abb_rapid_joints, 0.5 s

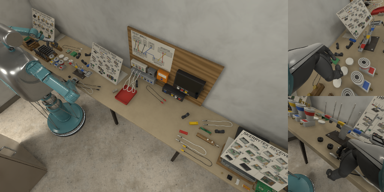R joints 9 64 -66 126 -5 -31 84, 262 -162 10, -10 40 -91, 97 25 1, 44, tips 15 6 120, 15 88 121, 6 44 75. L joints 82 71 -93 124 72 -41 35, 414 206 198, -13 -23 -97, -88 47 1, 10, tips 18 -29 106, 17 -66 108, 7 -43 74. Torso joints 366. Base. Camera -188 -1362 1418, 45 30 -84, 56 -83 1
T_ROB_R: MoveAbsJ [9.1,64.2,-65.7,125.7,-5.0,-30.6,84.0], vmax, fine, tool0;
T_ROB_R: g_MoveTo 44.4;
T_ROB_R: Set_thumb [15.1,6.5,120.4];
T_ROB_R: Set_index [14.6,88.3,120.9];
T_ROB_R: Set_middle [6.0,43.5,74.6];
T_ROB_L: MoveAbsJ [82.4,71.2,-93.2,124.1,71.6,-41.1,34.7], vmax, fine, tool0;
T_ROB_L: g_MoveTo 10.2;
T_ROB_L: Set_thumb [17.7,-29.3,106.0];
T_ROB_L: Set_index [17.5,-65.6,107.9];
T_ROB_L: Set_middle [6.5,-43.4,74.3];
Set_torso [366.0];
Set_base [0.0,0.0,0.0];

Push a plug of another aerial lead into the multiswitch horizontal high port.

T_ROB_R: MoveAbsJ [9.6,64.0,-66.2,124.6,-3.3,-29.2,83.8], vmax, fine, tool0;
T_ROB_R: g_MoveTo 43.1;
T_ROB_R: Set_thumb [14.8,5.7,120.3];
T_ROB_R: Set_index [11.7,85.6,121.4];
T_ROB_R: Set_middle [6.0,44.2,74.5];
T_ROB_L: MoveAbsJ [82.5,71.1,-93.1,124.1,71.7,-41.2,34.7], vmax, fine, tool0;
T_ROB_L: g_MoveTo 10.8;
T_ROB_L: Set_thumb [17.6,-29.0,106.5];
T_ROB_L: Set_index [17.4,-65.2,107.6];
T_ROB_L: Set_middle [6.5,-43.5,74.5];
Set_base [0.0,-0.1,0.0];
